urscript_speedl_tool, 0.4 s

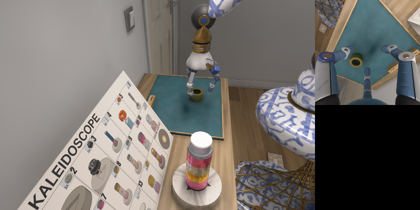R 129 419 642, 0 100 -1, -99 0 12, 74, tips 0 -45 147, 39 22 147, -39 22 147. Base. Camera 1364, -3 61 79, 100 5 0

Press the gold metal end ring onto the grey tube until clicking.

speedl(in_tool([-0.193, -0.006, 0.088, 0.00, 0.00, 0.00]), a=5)
rq_move(123)
set_thumb([0.000, 0.000, 0.000])
set_index([0.000, 0.000, 0.000])
set_middle([0.000, 0.000, 0.000])
set_base([0.000, 0.000, 0.000])
